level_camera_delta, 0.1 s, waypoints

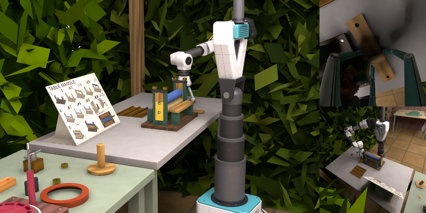R 134 621 2463, 0 100 0, 96 0 29, 62, tips 0 -36 199, 34 20 200, -31 17 199. Base. Camera 634, 0 24 97, 100 1 0

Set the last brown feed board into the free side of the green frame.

R501499501500499500485t500505499i490493498m507499499 B500501500
